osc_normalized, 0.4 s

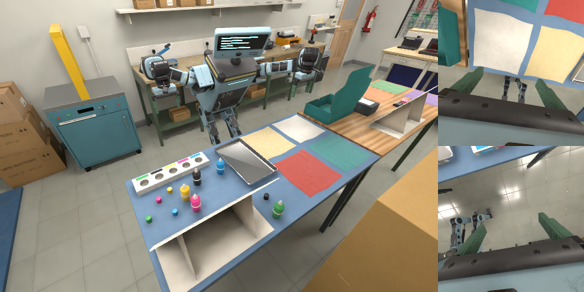R 302 -560 240, 0 0 -100, 0 -100 0, 110. L 573 158 259, 0 0 -100, 0 -100 0, 110. Base. Camera 1254 -820 740, -66 40 -63, 52 85 -1

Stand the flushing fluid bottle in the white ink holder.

[0.000, 0.000, 0.000, 0.000, 0.000, 0.000, -1.00, 0.000, 0.000, 0.000, 0.000, 0.000, 0.000, -1.00, 0.131, -0.215, -0.030]
